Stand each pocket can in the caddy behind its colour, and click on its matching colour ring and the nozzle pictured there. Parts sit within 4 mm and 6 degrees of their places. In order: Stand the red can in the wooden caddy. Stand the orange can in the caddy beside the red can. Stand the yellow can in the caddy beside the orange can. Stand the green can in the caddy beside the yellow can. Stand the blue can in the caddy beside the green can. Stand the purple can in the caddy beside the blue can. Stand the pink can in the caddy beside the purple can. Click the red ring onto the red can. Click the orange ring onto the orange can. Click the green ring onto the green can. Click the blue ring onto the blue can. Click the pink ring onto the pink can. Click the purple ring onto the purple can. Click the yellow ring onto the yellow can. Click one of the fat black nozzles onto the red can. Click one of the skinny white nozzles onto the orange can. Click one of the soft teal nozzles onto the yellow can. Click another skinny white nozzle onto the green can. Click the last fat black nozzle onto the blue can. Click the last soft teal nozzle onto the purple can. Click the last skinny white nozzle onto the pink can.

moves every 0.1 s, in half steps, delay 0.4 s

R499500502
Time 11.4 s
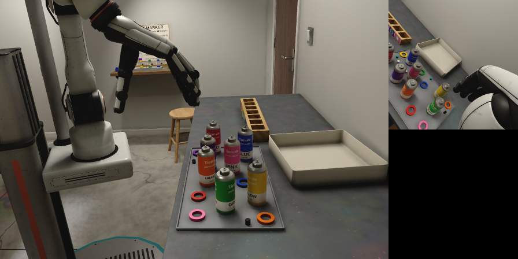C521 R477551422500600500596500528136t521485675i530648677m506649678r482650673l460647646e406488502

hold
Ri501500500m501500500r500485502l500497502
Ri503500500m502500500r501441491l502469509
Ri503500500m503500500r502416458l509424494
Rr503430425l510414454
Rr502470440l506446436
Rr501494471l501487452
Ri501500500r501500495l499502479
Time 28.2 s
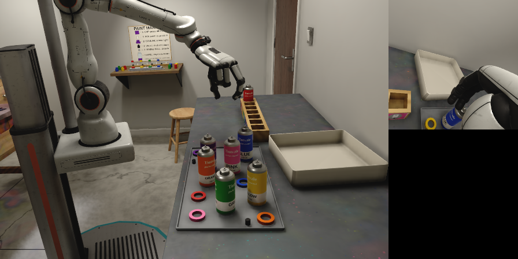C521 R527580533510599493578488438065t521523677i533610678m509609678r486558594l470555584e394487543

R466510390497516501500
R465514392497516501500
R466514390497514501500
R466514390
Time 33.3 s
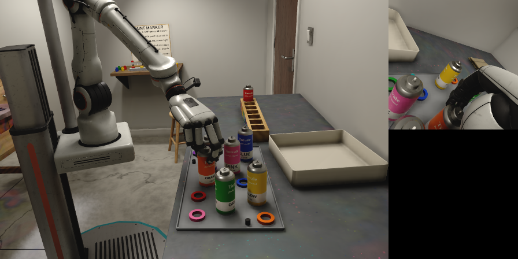C521 R504607465507599491561488422044t521534677i533599678m509599678r486557589l470556580e404488540

R499404502r499501496l500501497
R499394506
R507394521500496500500
R515406543500492500500r500502498l500501499
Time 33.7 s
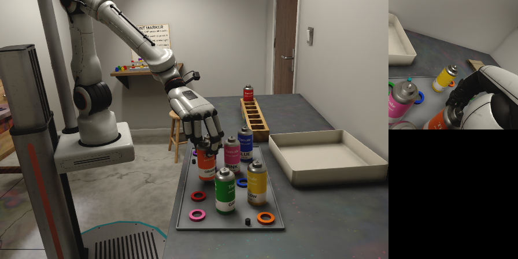C521 R504599465507599490561488422044t521533677i533598678m509599678r486558584l470558575e401487541

R523430569500490500500
R530452590502488501500
R534478601502486501500
R537492602502484501500
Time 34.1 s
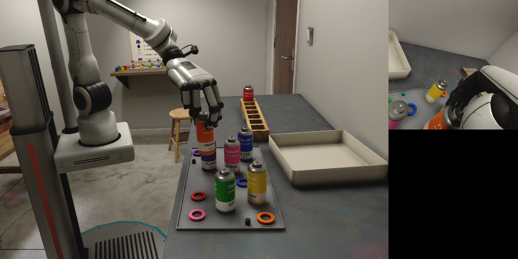C521 R505580467508599490562487422044t521534677i533598678m509599678r486559581l469559573e392488547

R536502604502484501500
R536508604503482499500
R536510604503482499500
R537512607503482499500
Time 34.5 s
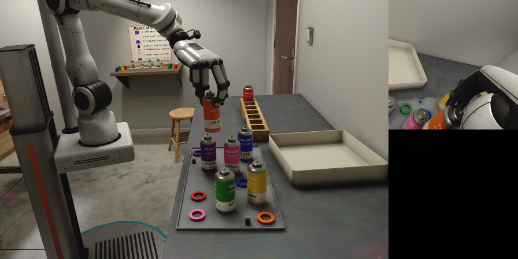C521 R511570484508599490568487428044t521534677i533598678m509599678r486560580l469559572e385488549

R538510605503480499500
R536510604503480499500
R536510606502480501500
R537510607503478499500
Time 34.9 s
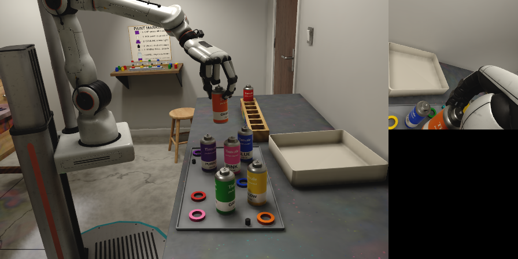C521 R520571510509599492578487438044t521534677i533598678m509599678r486560580l469559572e385488546

R536510604503478499500
R536508601503480499500
R538508605503480499500
R537510602503480499500
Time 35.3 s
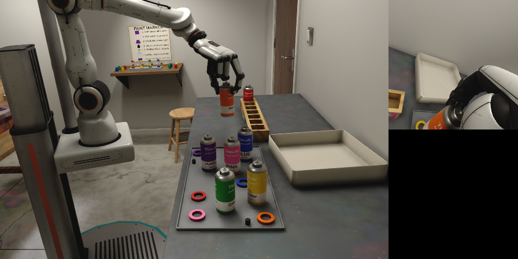C521 R528573532510599493586488450044t521534677i533598678m509599678r486560580l469559572e389488544

R535510603503480499500
R535508603503480499500
R536508601503482499500
R536508604504482497500
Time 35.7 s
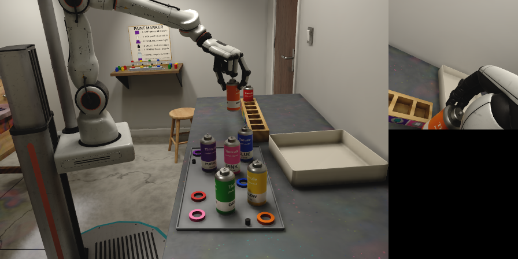C521 R536575555511599494592488463044t521534677i533598678m509599678r486560580l469559572e398487544

R536508604504482497500
R537506602503484499500
R537508602501486498500
R536508601501486498500
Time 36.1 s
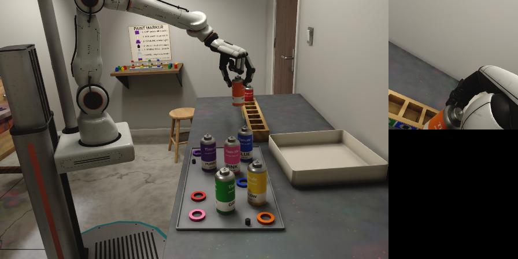C521 R544578577511599496596489476044t521534677i533598678m509599678r486560580l469559572e409488548

R535508603504486497500
R536508601504488497500
R536510604
R536514601
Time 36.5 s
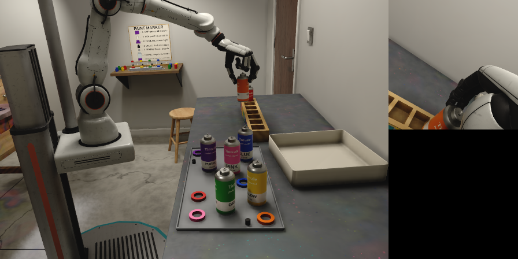C521 R551579597511599497598489486044t521534677i533598678m509599678r486560580l469559572e420491555

R531526588
R525538572
R516540541
R507534517
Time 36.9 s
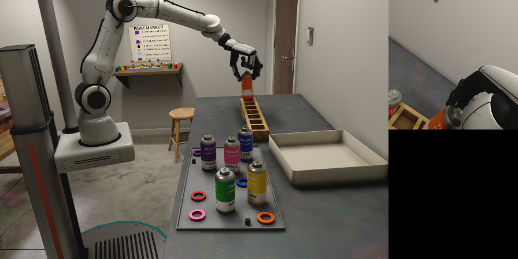C521 R559582620511599498599489494044t521534677i533598678m509599678r486560580l469559572e432497565

R502516501
hold
hold
hold
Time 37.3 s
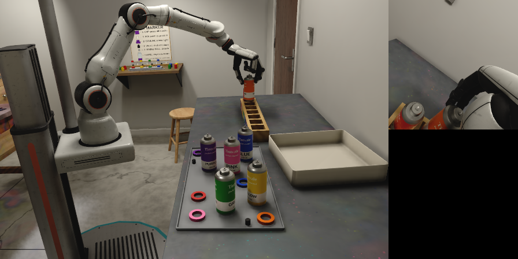C521 R565590636511599498599488494044t521534677i533598678m509599678r486560580l469559572e441505575

hold
R500496496
R499496493
hold
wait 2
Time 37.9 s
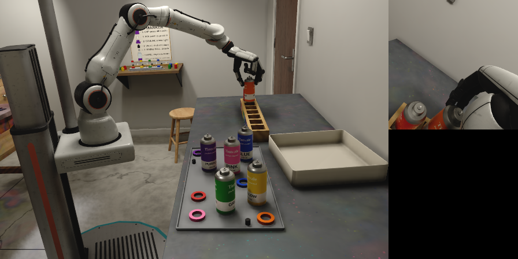C521 R565592636512599499599488494044t521534677i533598678m509599678r486560580l469559572e442506576

R498508499499500502500
R500520500496500503500
R501530498
R499532497
